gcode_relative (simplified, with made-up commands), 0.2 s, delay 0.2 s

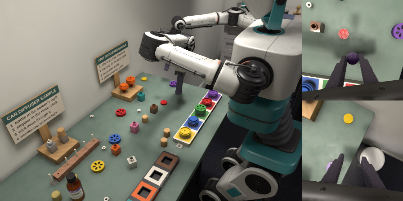R 596 -160 888, 21 8 -97, 39 -92 1, 48. L 414 8 879, 8 4 -100, 38 -92 0, 33. Base. Camera -109 881 1538, 51 -64 -58, -80 -60 -5

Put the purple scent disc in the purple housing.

T2 G91 G1 X-34.4 Y-31.8 Z-0.1 A0.0 B0.0 C0.0 S27.4
